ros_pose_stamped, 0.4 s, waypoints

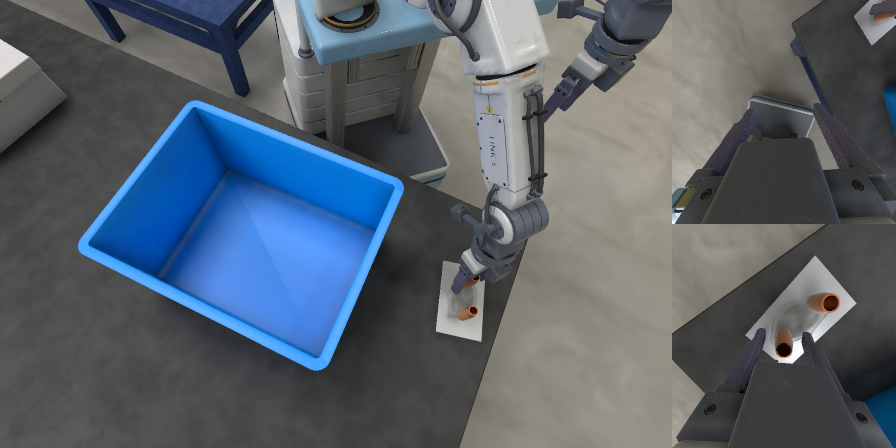R 842 -104 36, 17 3 -99, 14 -99 0, 50. L 632 78 226, 0 0 -100, 34 -94 0, 80. Camera 907 -406 714, -36 12 -93, 30 95 0
right_pose: {position: {x: 0.8422, y: -0.1039, z: 0.0359}, orientation: {x: -0.994, y: -0.069, z: -0.086, w: 0.008}}
right_gripper: {position: 0.0500}
left_pose: {position: {x: 0.6322, y: 0.0781, z: 0.2263}, orientation: {x: 0.985, y: 0.175, z: 0.001, w: 0.001}}
left_gripper: {position: 0.0800}

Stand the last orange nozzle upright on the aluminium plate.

right_pose: {position: {x: 0.8256, y: -0.1066, z: 0.1413}, orientation: {x: -0.994, y: -0.069, z: -0.086, w: 0.008}}
left_pose: {position: {x: 0.6318, y: 0.0781, z: 0.2267}, orientation: {x: 0.985, y: 0.175, z: 0.001, w: 0.001}}
